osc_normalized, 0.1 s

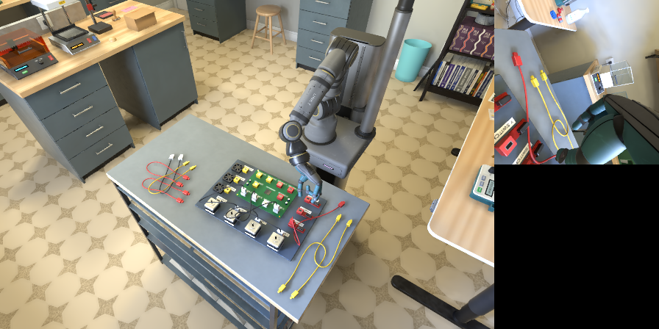R 465 164 979, 42 6 -90, 0 100 7, 20, tips 13 17 104, 12 62 105, 5 36 62. Base. Camera 1011 396 1758, -51 -45 -73, -61 79 -5

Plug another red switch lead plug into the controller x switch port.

[-0.027, 0.055, -0.010, -0.050, 0.099, 0.020, 0.51, 0.000, 0.000, 0.000, 0.000, 0.000, 0.000, 0.000, 0.000, 0.000, 0.000, 0.000, 0.000]
